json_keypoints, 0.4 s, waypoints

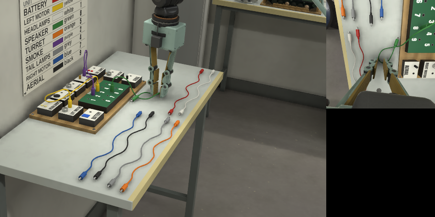R 841 -444 807, 1 0 -100, 99 -14 1, 22. Camera 309 1178 1577, 27 -86 -44, -94 -34 8
{"arm": {"points": [839.9, -444.3, 926.5, 819.8, -440.8, 806.4, 861.5, -446.7, 806.6]}}

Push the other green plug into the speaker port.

{"arm": {"points": [830.1, -497.7, 924.5, 810.5, -492.4, 804.5, 850.9, -502.7, 804.6]}}
